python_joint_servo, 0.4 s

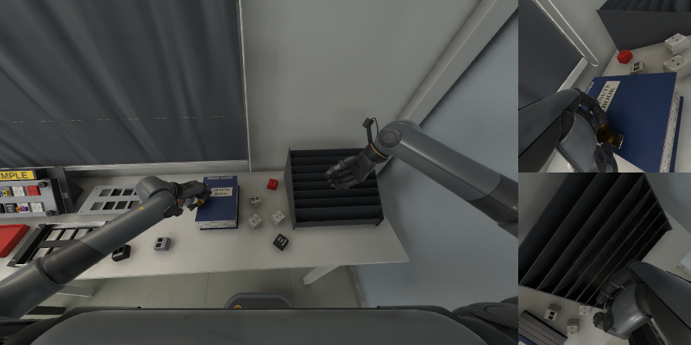R joints 20 76 -23 115 97 -80 122, 500 -250 252, -3 87 -50, 2 -50 -87, 13, tips 17 32 123, 25 62 125, 6 61 125, -14 62 121. L joints 1 61 -31 119 46 -44 7, 484 236 101, 0 -1 -100, -81 59 0, 12, tips 17 -23 108, 25 -60 110, 6 -43 75, -13 -40 67. Torso joints 722. Base. Head 0 50. Camera 127 0 722, 64 0 -77, 0 -100 0
right.servo_j([0.354, 1.321, -0.398, 2.004, 1.692, -1.394, 2.134])
right.gripper.move(0.013)
right.move_thumb(0.017, 0.032, 0.123)
right.move_index(0.025, 0.062, 0.125)
right.move_middle(0.006, 0.061, 0.125)
right.move_ring(-0.014, 0.062, 0.121)
left.servo_j([0.021, 1.059, -0.546, 2.070, 0.806, -0.776, 0.119])
left.gripper.move(0.012)
left.move_thumb(0.017, -0.023, 0.108)
left.move_index(0.025, -0.060, 0.110)
left.move_middle(0.006, -0.043, 0.075)
left.move_ring(-0.013, -0.040, 0.067)
torso.move(0.722)
base.move(0.000, 0.000, 0.000)
head.move(-0.002, 0.880)

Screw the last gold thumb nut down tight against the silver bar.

right.servo_j([0.355, 1.320, -0.399, 2.001, 1.693, -1.394, 2.132])
right.gripper.move(0.014)
right.move_index(0.024, 0.062, 0.125)
left.servo_j([0.065, 1.096, -0.571, 2.055, 0.928, -0.757, -0.007])
left.gripper.move(0.000)
left.move_thumb(0.020, -0.045, 0.100)
left.move_index(0.024, -0.043, 0.098)
left.move_middle(0.006, -0.044, 0.070)
left.move_ring(-0.013, -0.040, 0.062)
